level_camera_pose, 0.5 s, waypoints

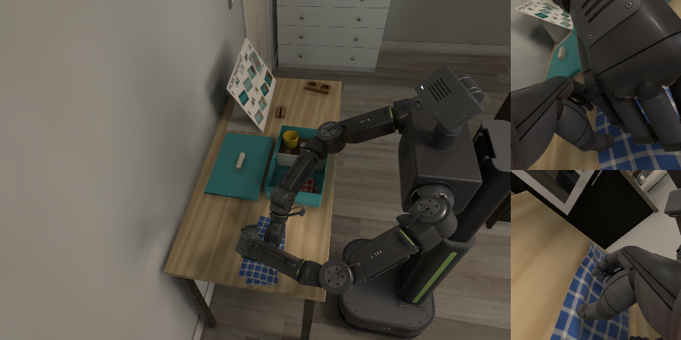R -4 1185 598, 0 100 -2, -35 -2 -94, 47, tips 13 10 105, 18 69 105, 4 69 105, -11 69 102, -23 71 92. L -88 1185 624, 1 100 3, 2 3 -100, 47, tips 12 -9 104, 18 -69 105, 3 -69 105, -11 -70 102, -23 -72 91. Base. Camera 1229, -6 77 63, 100 7 0
R499796399500600498465498406047t500500500i500500500m500500500r500500500l500500500 L478796406501600503502503400047t500500500i500500500m500500500r500500500l500500500 B500500500

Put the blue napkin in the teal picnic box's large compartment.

R499805400499600498466498406048 L478805406500600503502503400048
